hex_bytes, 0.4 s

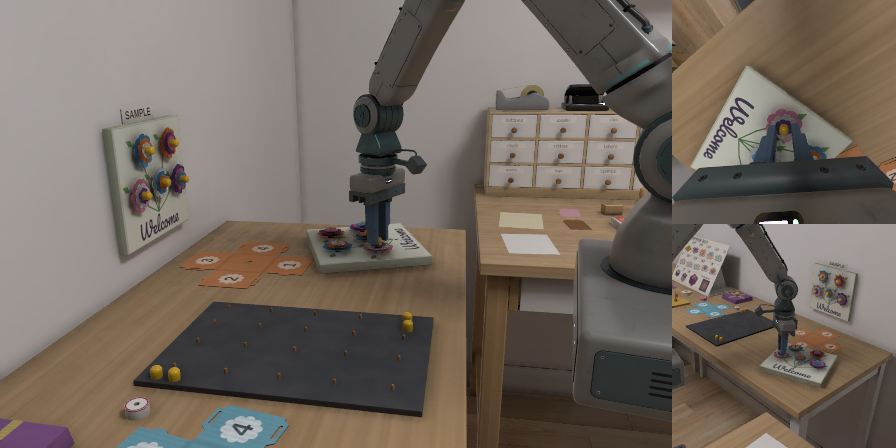R 70 322 1007, 0 100 1, -65 0 -76, 21. Base. Camera 1175, -1 28 96, 100 2 0

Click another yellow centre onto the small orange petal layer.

80681B766800800800D02800800800
